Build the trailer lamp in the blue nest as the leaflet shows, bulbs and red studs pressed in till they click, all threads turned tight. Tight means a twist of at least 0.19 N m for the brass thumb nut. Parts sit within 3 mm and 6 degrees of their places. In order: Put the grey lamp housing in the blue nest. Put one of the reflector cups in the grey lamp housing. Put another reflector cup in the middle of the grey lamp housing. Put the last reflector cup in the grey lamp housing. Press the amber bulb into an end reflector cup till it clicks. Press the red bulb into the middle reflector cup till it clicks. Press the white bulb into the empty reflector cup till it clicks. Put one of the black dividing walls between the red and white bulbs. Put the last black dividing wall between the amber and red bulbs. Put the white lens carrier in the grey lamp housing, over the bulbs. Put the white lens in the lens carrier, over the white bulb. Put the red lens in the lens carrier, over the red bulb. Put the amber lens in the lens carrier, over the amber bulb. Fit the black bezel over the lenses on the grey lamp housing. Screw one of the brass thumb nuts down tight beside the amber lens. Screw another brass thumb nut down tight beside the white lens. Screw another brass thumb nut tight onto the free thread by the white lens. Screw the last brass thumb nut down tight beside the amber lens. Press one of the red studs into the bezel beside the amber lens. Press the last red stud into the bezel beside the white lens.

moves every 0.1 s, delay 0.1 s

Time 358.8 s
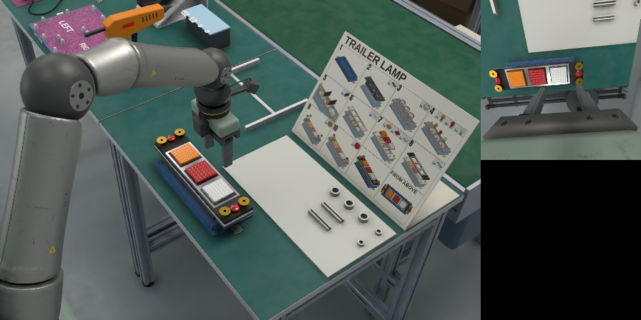C545 R490725482502600501557499418061e439630417

hold
hold
hold
hold
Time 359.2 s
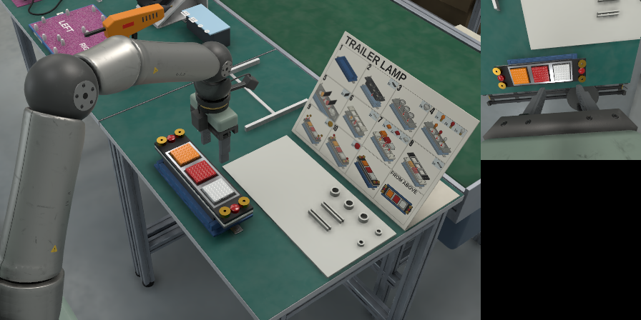C545 R490724483500600500556500417061e439630417

hold
hold
hold
hold
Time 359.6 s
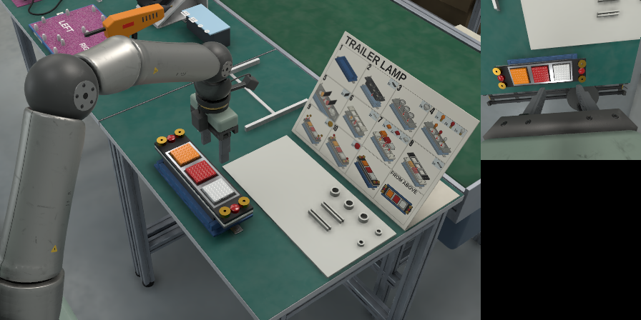C545 R490724483500600500556500417061e439630417

hold
hold
hold
hold
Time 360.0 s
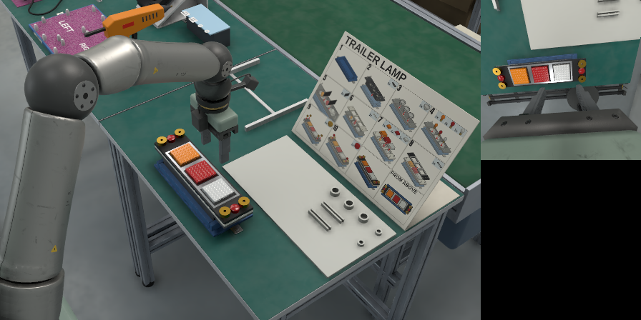C545 R490724483500600500556500417061e439630417

done
